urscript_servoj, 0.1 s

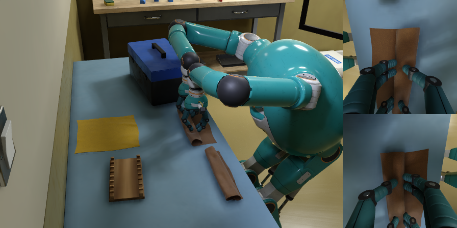R joints 123 57 -81 122 98 -83 -88, 408 -69 30, 1 0 -100, -100 1 -1, 10, tips 0 -13 145, 12 14 147, -12 14 147. L joints 132 54 -91 119 -79 75 91, 413 48 32, 1 -1 -100, 100 0 1, 11, tips 0 14 145, 12 -14 147, -12 -14 147. Torso joints 337. Base. Camera 745 1181 788, -18 -84 -51, -98 21 0
servoj([2.1471, 0.9952, -1.4177, 2.1336, 1.7030, -1.4487, -1.5276]) # right
rq_move(234) # right
set_thumb([0.000, -0.013, 0.145]) # right
set_index([0.012, 0.014, 0.147]) # right
set_middle([-0.012, 0.014, 0.147]) # right
servoj([2.3112, 0.9398, -1.5939, 2.0840, -1.3743, 1.3142, 1.5939]) # left
rq_move(232) # left
set_thumb([0.000, 0.014, 0.145]) # left
set_index([0.012, -0.014, 0.147]) # left
set_middle([-0.012, -0.014, 0.147]) # left
set_torso([0.337])
set_base([0.000, 0.000, 0.0000])

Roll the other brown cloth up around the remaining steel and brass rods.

servoj([2.1524, 0.9987, -1.4127, 2.1715, 1.7090, -1.4476, -1.4921]) # right
rq_move(235) # right
set_thumb([0.000, -0.014, 0.145]) # right
set_index([0.012, 0.013, 0.147]) # right
set_middle([-0.012, 0.013, 0.147]) # right
servoj([2.3312, 0.9410, -1.6163, 2.1254, -1.3670, 1.2923, 1.6273]) # left
rq_move(234) # left
set_thumb([0.000, 0.015, 0.146]) # left
set_index([0.012, -0.013, 0.146]) # left
set_middle([-0.012, -0.013, 0.146]) # left
